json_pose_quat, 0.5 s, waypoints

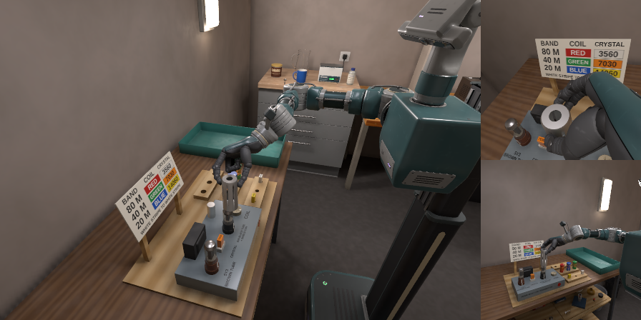R 535 187 249, 4 72 -69, 100 -4 1, 40, tips 15 19 124, 23 73 125, 6 73 125, -10 42 56, -22 42 51. Base. Camera 397 721 668, 17 -83 -54, -98 -20 0
{"arm": {"position": [0.535, 0.187, 0.249], "rotation": [0.269, -0.662, -0.639, -0.286], "gripper": 0.040, "thumb": [0.015, 0.019, 0.124], "index": [0.023, 0.073, 0.125], "middle": [0.006, 0.073, 0.125], "ring": [-0.010, 0.042, 0.056], "little": [-0.022, 0.042, 0.051]}, "base": [0.000, 0.000, 0.000]}

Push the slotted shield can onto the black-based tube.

{"arm": {"position": [0.542, 0.187, 0.233], "rotation": [0.254, -0.668, -0.636, -0.291], "gripper": 0.025, "thumb": [0.015, 0.035, 0.121], "index": [0.023, 0.066, 0.124], "middle": [0.006, 0.065, 0.123], "ring": [-0.011, 0.043, 0.056]}}
